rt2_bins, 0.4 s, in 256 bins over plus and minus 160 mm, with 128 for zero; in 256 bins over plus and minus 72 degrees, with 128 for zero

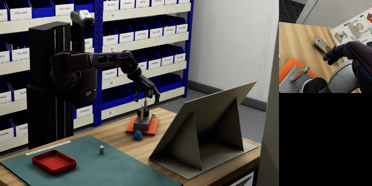R 476 -156 116, 0 1 -100, 97 25 0, 69, tips 12 -1 105, 20 80 105, 6 80 106, -8 34 55, -18 32 50. Base. Camera 1176 -1876 759, -37 87 -31, 91 40 4

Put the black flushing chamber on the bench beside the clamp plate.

0 128 114 125 128 128 128 38 128 128 128 128 128 128 128 128 128 128 128 128 128 128 128 128 128 128
